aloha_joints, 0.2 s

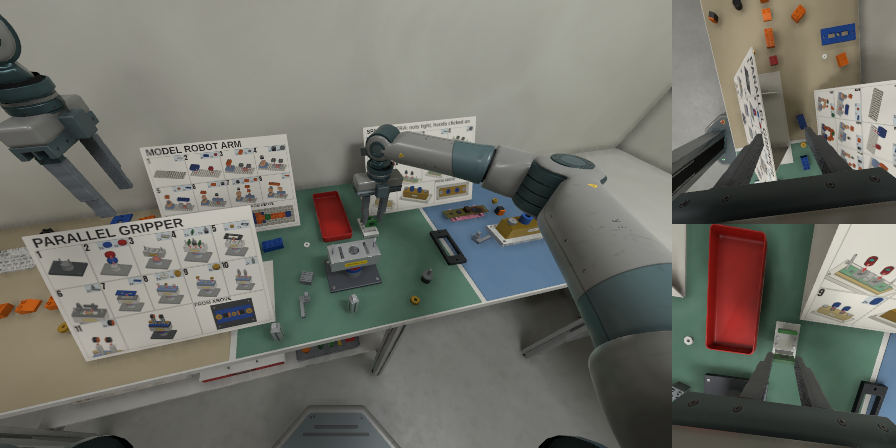R joints 83 24 -89 84 -96 87 47, 676 -114 70, 0 0 -100, 22 -98 0, 39. L joints 114 70 -92 110 -75 106 -36, 502 438 306, 0 0 -100, 98 21 0, 76. Torso joints 723. Base. Head 0 46. Camera 137 2 607, 69 0 -72, 0 -100 0
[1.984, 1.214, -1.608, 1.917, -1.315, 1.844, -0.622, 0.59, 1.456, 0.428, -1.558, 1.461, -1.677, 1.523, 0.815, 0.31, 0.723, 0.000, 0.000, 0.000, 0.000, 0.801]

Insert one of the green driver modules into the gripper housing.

[1.984, 1.214, -1.608, 1.917, -1.315, 1.844, -0.622, 0.59, 1.547, 0.432, -1.515, 1.525, -1.600, 1.615, 0.758, 0.23, 0.723, 0.000, 0.000, 0.000, -0.001, 0.801]
